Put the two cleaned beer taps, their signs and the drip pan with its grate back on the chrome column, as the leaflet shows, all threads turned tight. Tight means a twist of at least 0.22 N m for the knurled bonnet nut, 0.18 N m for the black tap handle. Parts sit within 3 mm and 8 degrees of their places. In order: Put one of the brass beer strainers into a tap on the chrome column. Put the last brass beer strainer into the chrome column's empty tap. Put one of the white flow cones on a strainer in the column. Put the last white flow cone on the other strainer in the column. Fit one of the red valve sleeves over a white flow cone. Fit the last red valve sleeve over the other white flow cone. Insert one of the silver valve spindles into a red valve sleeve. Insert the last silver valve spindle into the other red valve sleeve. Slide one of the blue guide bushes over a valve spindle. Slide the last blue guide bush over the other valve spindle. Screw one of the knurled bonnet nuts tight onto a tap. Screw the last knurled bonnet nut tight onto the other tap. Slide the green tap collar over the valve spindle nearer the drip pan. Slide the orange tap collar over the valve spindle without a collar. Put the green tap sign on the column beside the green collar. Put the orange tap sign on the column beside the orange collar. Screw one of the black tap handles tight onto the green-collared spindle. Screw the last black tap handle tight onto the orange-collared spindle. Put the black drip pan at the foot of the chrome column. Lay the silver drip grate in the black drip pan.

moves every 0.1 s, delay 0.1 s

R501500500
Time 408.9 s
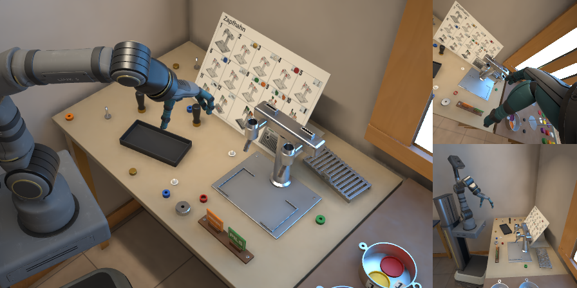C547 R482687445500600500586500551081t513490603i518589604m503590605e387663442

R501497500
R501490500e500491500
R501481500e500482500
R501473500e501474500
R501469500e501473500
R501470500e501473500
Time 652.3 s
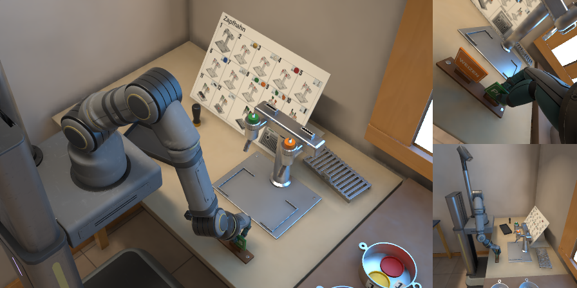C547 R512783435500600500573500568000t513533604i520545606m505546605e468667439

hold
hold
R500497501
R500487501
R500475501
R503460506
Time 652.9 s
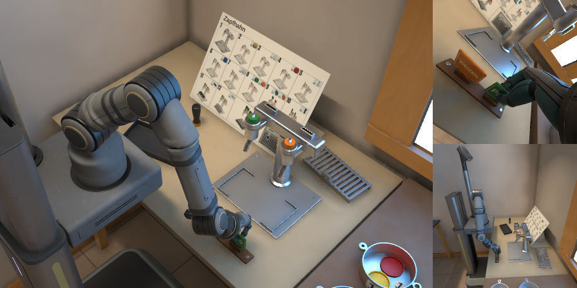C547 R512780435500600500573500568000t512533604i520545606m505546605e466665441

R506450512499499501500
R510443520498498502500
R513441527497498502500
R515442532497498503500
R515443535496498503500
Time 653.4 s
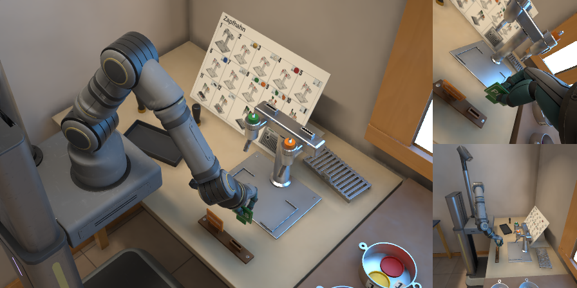C547 R516757443498600497572503570000t512533604i520544606m505546605e454653453

R516445536496497503500
R516446537496497502500
R516447539496498502500
R515447540495498502500
R516448542494498502500
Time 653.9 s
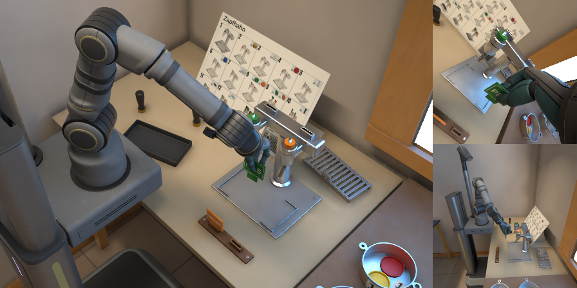C547 R522733458495599490569511572000t512533604i520544606m505546605e442648462

R517449544493498502500
R520454548493499502500
R522459552492500502500
R523469556491501502500
R521479561490502502500
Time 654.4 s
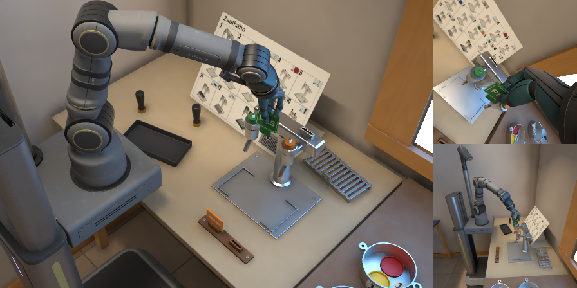C547 R531714479492597478567521571000t512533604i520544606m505546605e442648466

R517492565490503502500
R513502565490503502500
R508512553492502502500
R505518537494501501500
R502516519
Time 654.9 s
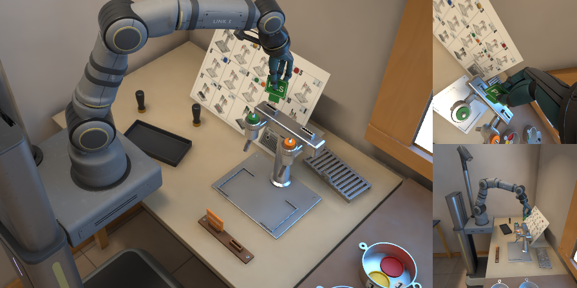C547 R536715502488593465568533565000t512533604i520544606m505546605e453652474

hold
R500503502
hold
R500500500t503513495i498492497m500494497
hold
hold
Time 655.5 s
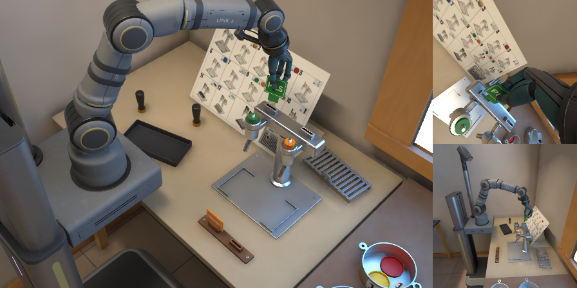C547 R536717505488593465568534565000t513533604i521544606m505546605e454653475

hold
R501499498
hold
hold
R500500500
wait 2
R500501500500503498500
R500502500501506496500
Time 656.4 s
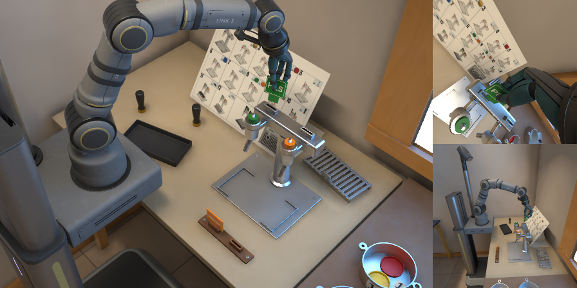C547 R536717504488593465568534565000t513533604i521544606m505546605e453653475

R500503500501508495500
R500504500501507494500
R501507499501505496500
R501509500
R501510500
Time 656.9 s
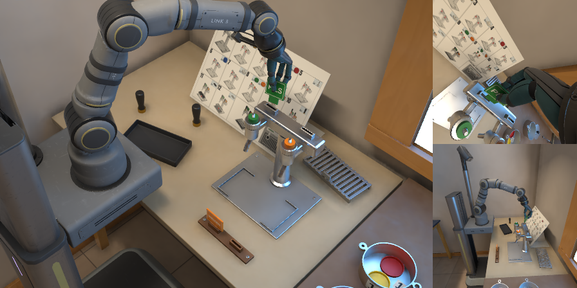C547 R536719504491594467576528559000t513533604i521544606m505546605e451652474

R500509501
R501507502
R501504503500500499500
R498502502505500495500
R493501501510500490500
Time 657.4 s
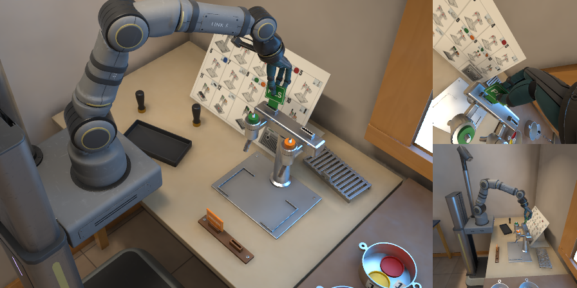C547 R537722505492594467576527558000t513533604i521544606m505546605e451652475

R491500497516501488500
R492499494518501490500
R495500490520501493500
R498501490520501496500
R500503491516501499500
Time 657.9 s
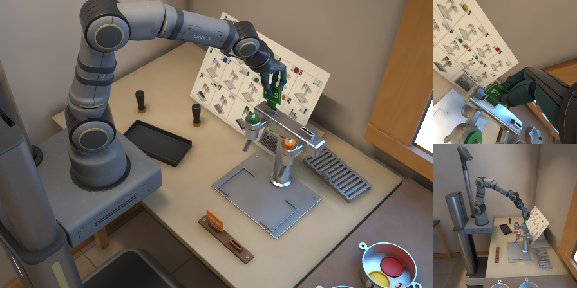C547 R534723504506599490579502561000t513533604i521544606m505546605e442648469

R503504494510501502500
R502507496505500503500
R502508497
R501506497
hold
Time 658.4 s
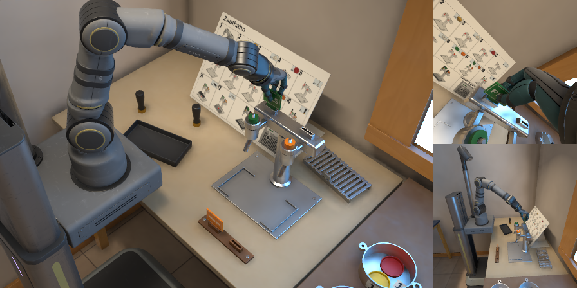C547 R534725501504600503580495560000t513533604i521544606m505546605e443648468

hold
hold
Rt501507498i498496499m500497499
Rt499500500i500499500m500499500
Rt500499500i500501500m500501500
R500500500t500499500i500502500m500502500
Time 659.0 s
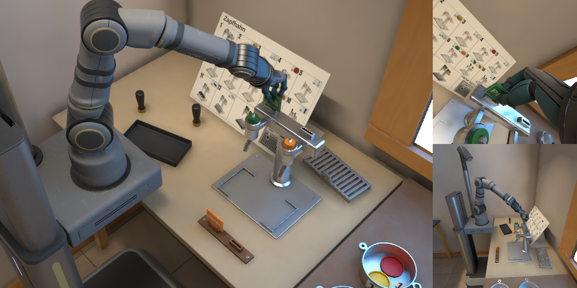C547 R534725501504600503580495560001t512532605i521545606m505546605e443648468

Rt501499500i500503500m500503500
Rt500498500i500503500m500503500
Rt500494500i500508500m500506500
Rm500504500
Rm500503500
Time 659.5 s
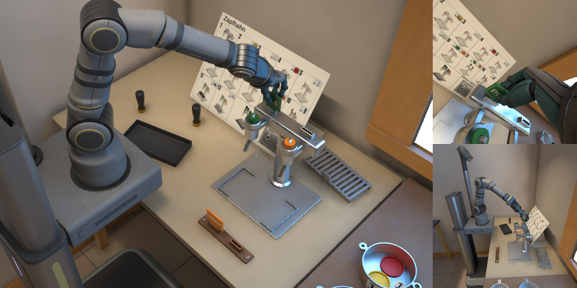C547 R534725501504600502580495560010t512528605i521550606m505552605e443648468

hold
Ri499500500
Ri499500499
R501494500
R501482500
R499474493
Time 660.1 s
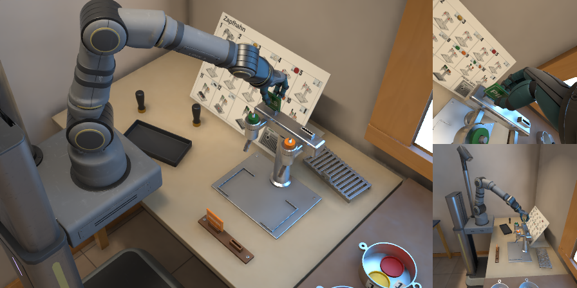C547 R534725501504600502580495560016t512525605i520554605m505553605e442648467

R496472481500498500500
R492483465500496501500
R490498451500495501500
R488514444499495501500
R486527442499495501500
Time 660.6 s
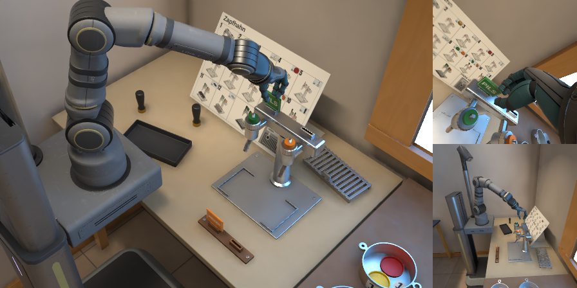C547 R531717489504600503577496563016t512525605i520554605m505553605e437647465

R483536447500496501500
R480544452500497501500
R476549460
R472552465
R469552469499499500500
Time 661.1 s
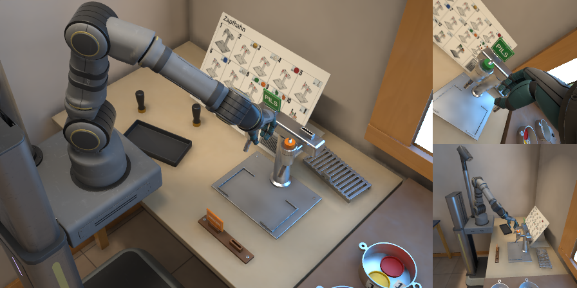C547 R523734468503600503574496567016t512525605i520554605m505553605e440647462

R466551472
R465550473498499501500
R463549474
R464549474498499502500
R465549475498499502500e526512479
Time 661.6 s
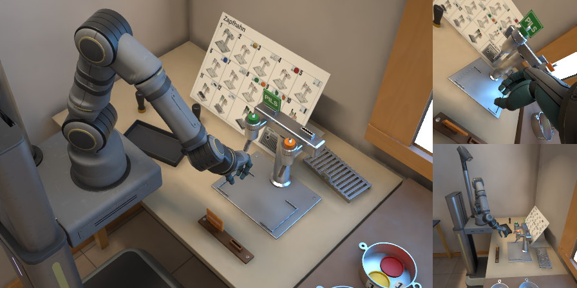C547 R507756456502600502573497568016t512525605i520554605m505553605e447650457

R472547480
R481541487
R490531494
R497517498
hold
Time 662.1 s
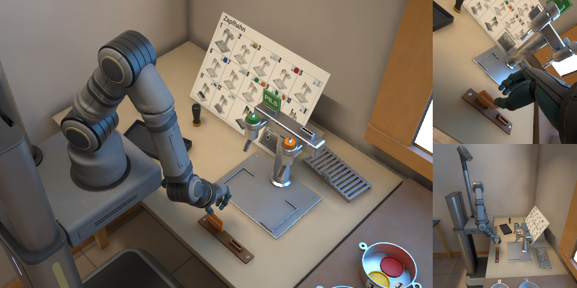C547 R498774449500600500573499568016t512525605i520554605m505553605e458656449

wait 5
R501500501
hold
hold
hold
R500509501
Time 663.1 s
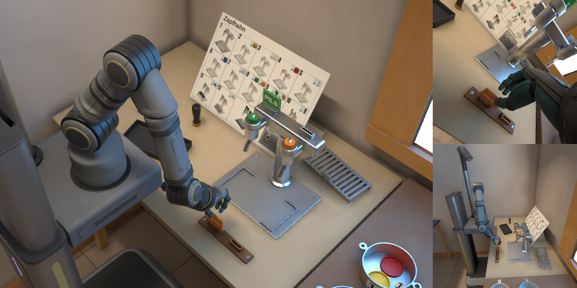C547 R498775449500600500573500568016t512525605i520554605m505553605e458656449

R500519501500501500500
R500525501
R501523500
R501515500
hold
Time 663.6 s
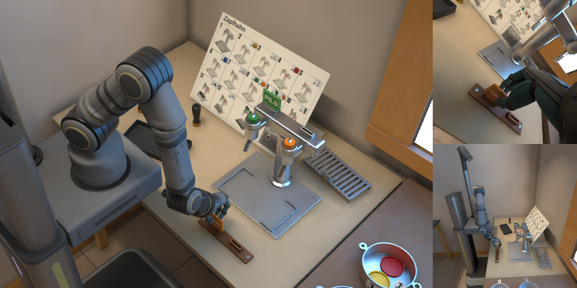C547 R498783449500600500573500568016t512525605i520554605m505553605e465662446

hold
Rt500504500i500498500m500497500
Rt500506500i500496500m500495500
Rm500495500
Rt500506500i500496500m500495500
Rt500506500i500496500m500495500
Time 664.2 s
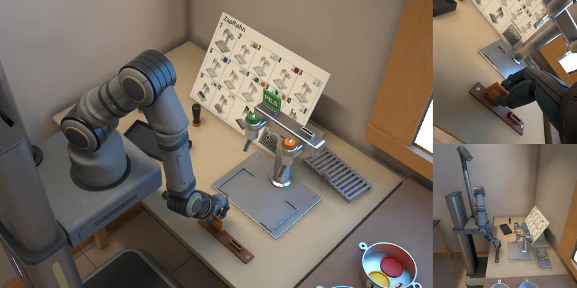C547 R498784449501600500574500568007t512530605i520551605m505549605e465662446

Rt500506500i500496500m500495500
Rt500501499i500495500m500499499
Ri500495500m500500499
Rt500504499i500498500m500497499
R500500500t501510498i499499499m500495499
